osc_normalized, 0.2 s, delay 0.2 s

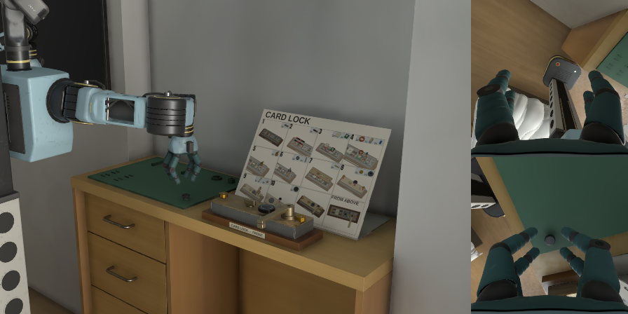R 346 -331 76, 3 8 -100, 93 -37 0, 33, tips 19 -25 131, 19 25 131, -19 25 131, -19 -25 131. L 299 301 256, 0 0 -100, 39 -92 0, 112, tips 19 66 131, 19 -66 131, -19 -66 131, -19 66 131. Base. Camera -931 -1423 613, 79 55 -27, 58 -82 0

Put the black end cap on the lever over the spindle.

[0.000, 0.000, 0.000, 0.000, 0.000, 0.000, 0.39, 0.000, 0.000, 0.000, 0.000, 0.000, 0.000, 0.000, 0.000, 0.000, 0.000, 0.000, 0.000, 0.000, 0.000, 0.000, 0.000, 0.000, 0.000, -1.00, 0.000, 0.000, 0.000, 0.000, 0.000, 0.000, 0.000, 0.000, 0.000, 0.000, 0.000, 0.000, 0.000, 0.000, 0.000]
